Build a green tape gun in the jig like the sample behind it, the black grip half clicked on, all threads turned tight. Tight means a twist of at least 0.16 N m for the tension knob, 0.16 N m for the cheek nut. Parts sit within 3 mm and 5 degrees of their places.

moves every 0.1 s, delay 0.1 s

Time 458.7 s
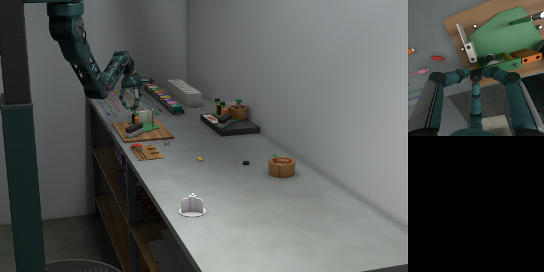C516 R416663936500600500450500413027t500478652i518511652m481511653e389626861

Rt500504500m505497500
Rt500499500i496498500m504498500
R500501500500501500500t500504499i495497498m504498498
R501501500500508500500t500512495i486492492m513492492
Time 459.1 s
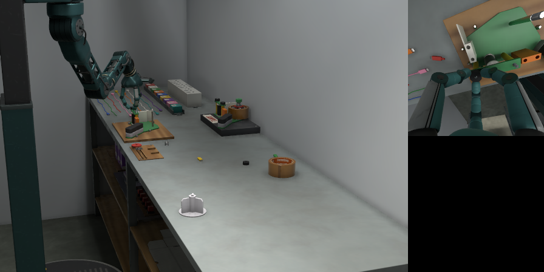C516 R416662936500600500450500414022t500480652i516509653m485509653e389626861

R500501501500517500500t500519490i477487485m522487485
R500500501500524500500t500520490i476486484m524486484
R500500501500528500500t500518490
R500499501500530500500
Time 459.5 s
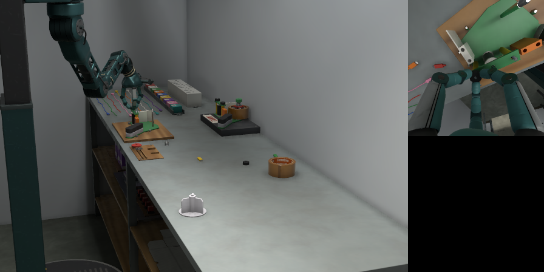C516 R416663936500600500426500433018t500482652i515509652m486508652e388625863

R500499500500530500500
R500499500500530500500
R500500500499529500500
R500499500499529500500
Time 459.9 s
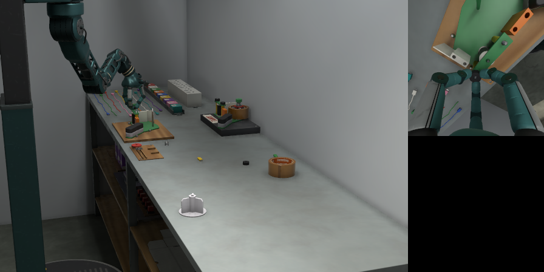C516 R416663936499600500405500470017t500481652i514508651m486508651e386621868

R500499499500530500500
R500500499500530500500
R501500499500530500500
R501500499499528500500i479487486m521487485
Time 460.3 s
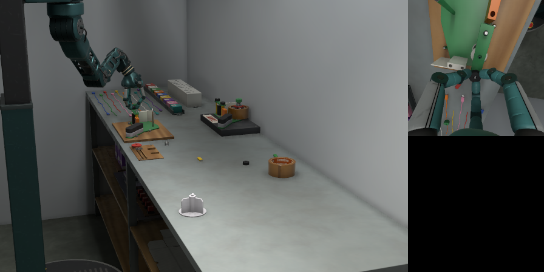C516 R416663936500600501401500512017t500481652i514508651m486508651e386614874

R501500499499524500500
R501500499500515500500
hold
Rt500520490i480487487m521487486
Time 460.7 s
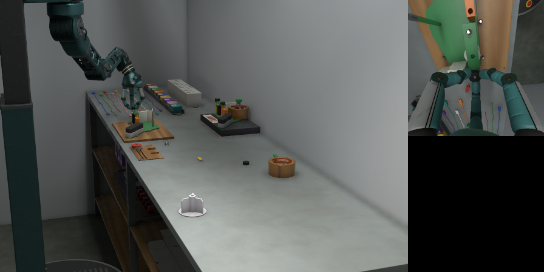C516 R416663936500600500406500534017t500481652i514508651m487508651e387610877

Ri480487487m521486486
Rt500515493i485490491m516489490
Rt500505498i494496497m506496497
Rt500499500i501500500m499500500
Rt500499500
Rt500499500i502501500m499500500
Rm500500499
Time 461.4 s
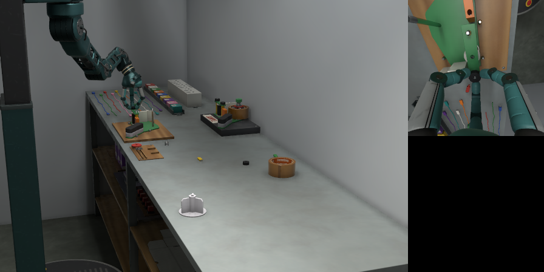C516 R416663936500600500406500534022t500479652i515509652m484509652e387610877

hold
R500500500
Rt500501500m502499499
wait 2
Rm503498499
R502495498t500497500i504502500m498501499
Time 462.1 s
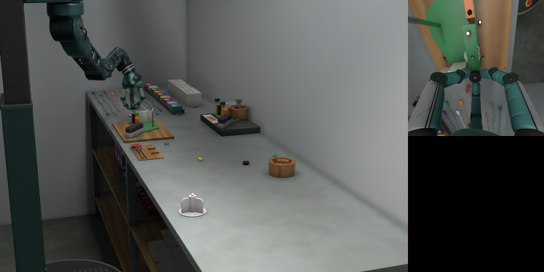C516 R416663936500600500406500534023t500479652i516509652m483510652e387610877

R505487494t500496500i505503501m496502500
R513481484t500496500m495503500
R524480471
R535482459i502501500m498501501
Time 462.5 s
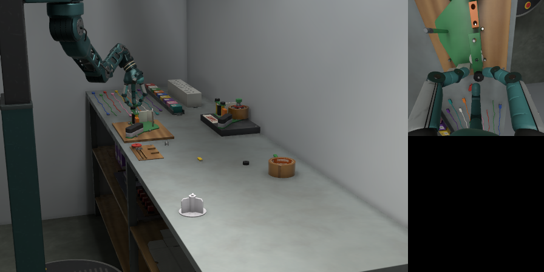C516 R421656930500600501406500534033t500475652i521512652m479512652e390614873

R540484452
R542487449
R543487449499499500500
R543487449
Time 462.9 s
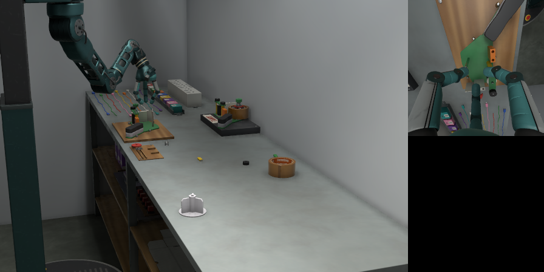C516 R439650909500600501406499534034t500475652i522513652m478513653e398623862

R542487450
R542488449
R543487449
R543487449500499500500
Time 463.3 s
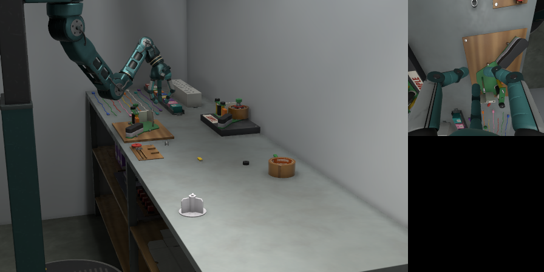C516 R457645888500600500406499533034t500475652i522513652m478513653e407626852

R543487450
R543487450
R542487450
R542487450499499499500
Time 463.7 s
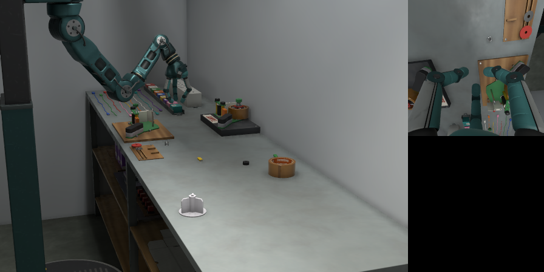C516 R475639867499600501405499532034t500475652i522513652m478513653e419624843

R543487449
R543487449
R542487449
R542487450
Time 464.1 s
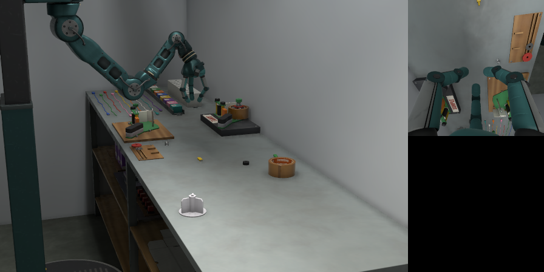C516 R493634846499600500405499531034t500475652i522513652m478513653e431619833

R542487450500499500500
R543487450
R543487449
R542487449
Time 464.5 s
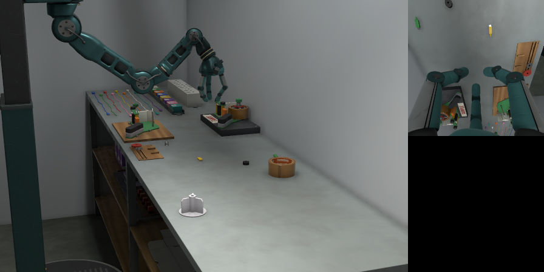C516 R511628825499600500405499530034t500475652i522513652m478513653e443609821

R542487450
R542487450500499499500
R543487450
R539489455
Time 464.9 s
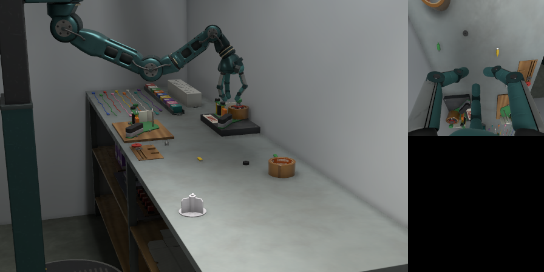C516 R529623804498600500405498530034t500475652i522513652m478513653e453592809

R532493463
R522498475
R512503488
R505505498
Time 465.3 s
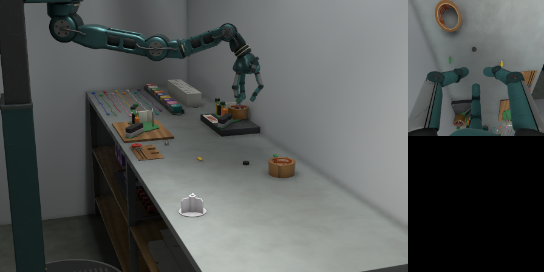C516 R539622792499600501404498530034t500475652i522513652m478513653e458575802

R501504501
hold
hold
hold
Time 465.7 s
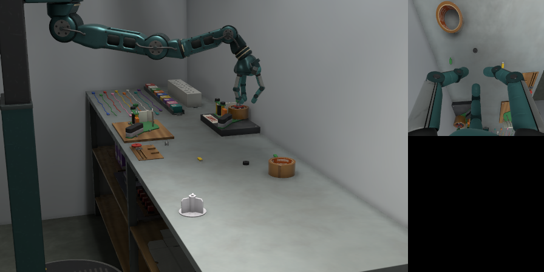C516 R539623792499600500404499530034t500475652i522513652m478513653e458576802

R500501500
R500504500e500506500
R500510500e499511501
R500515500e500517500
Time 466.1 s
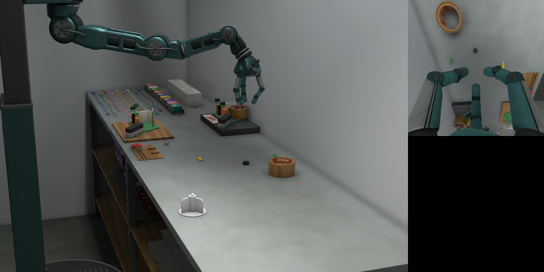C516 R539625792499600500404499530034t500475652i522513652m478513653e458578802

R501519500e500520500
R500525500e500525500
R500528500e499527500
R500530500e499528500
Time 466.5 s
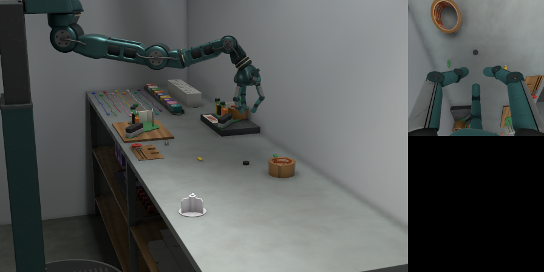C516 R539635792499600500404499530034t500475652i522513652m478513653e458588802

R500526500e499525500
R500525500e500524500
R500523500e500524500
R500523500e500524500
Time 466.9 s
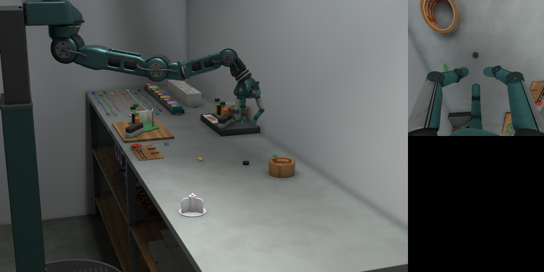C516 R539646792499600500404499530034t500475652i522513652m478513653e458598802

R500522500e500524500
R500524501e500525500
R500524501e500525500
R500523500e500524500
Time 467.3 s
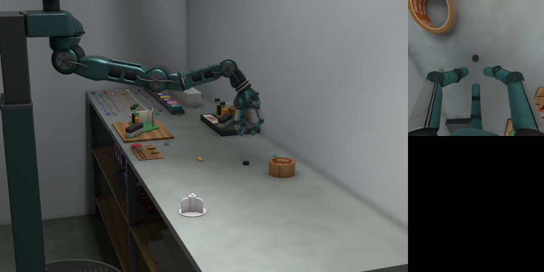C516 R539656792499600500404499530034t500475652i522513652m478513653e458609803

R500523500e500524500
R500523500e500524500
R500523500e500524500
R500523500e500524500
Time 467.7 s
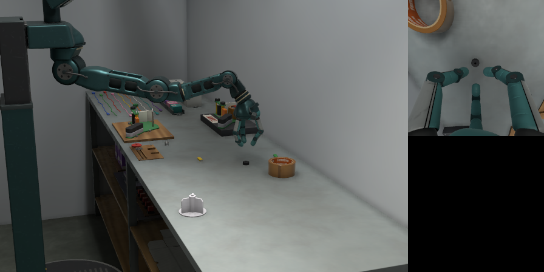C516 R539666792499600500404499530034t500475652i522513652m478513653e458618803

R500523500e500524500
R500523500e500524500
R500520500e500522500
R500515500e500519500
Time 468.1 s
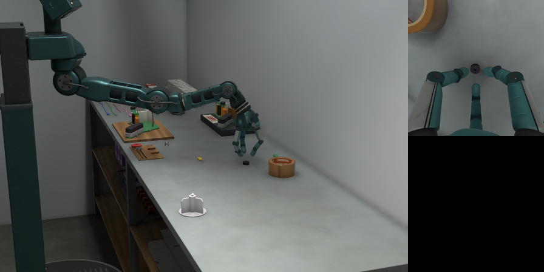C516 R539676792499600500404499530034t500475652i522513652m478513653e458628803

R500509500
hold
hold
R500501500
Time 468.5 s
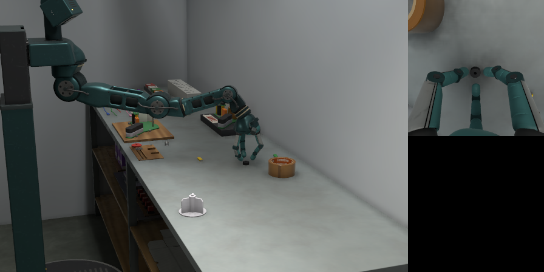C516 R539677792499600500404499530034t500475652i522513652m478513653e458631802

hold
hold
R500508500
R500514501500499499500
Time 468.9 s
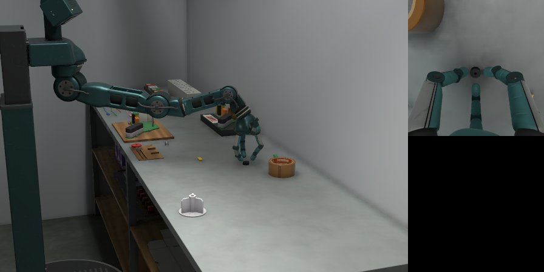C516 R540679792500600500404499530034t500475652i522513652m478513653e458631802

R500515501
R500510500
hold
hold
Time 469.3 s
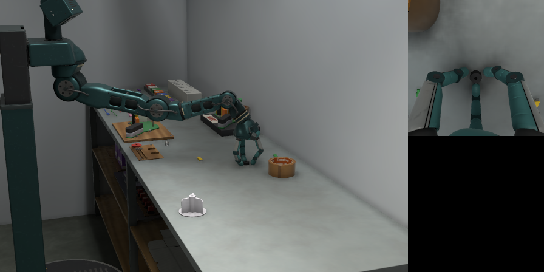C516 R540683792500600500404500529034t500475652i522513652m478513652e457634803

R500502500
hold
hold
Rt500503500i498499500m502499500
Rt500505500i496498500m504498500
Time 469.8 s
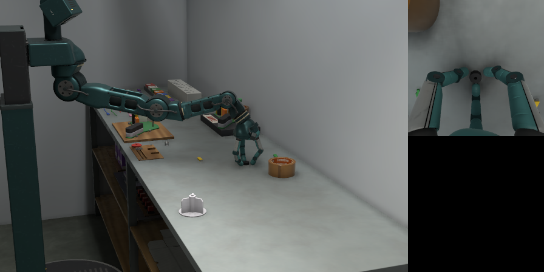C516 R539683792500600500404500529034t500475652i522513652m478513652e457634803

Rt500505500
Rt500505500i496498500m504498500
Rt500505500i496498500m504498500
Rt500505500i496498500m504498500
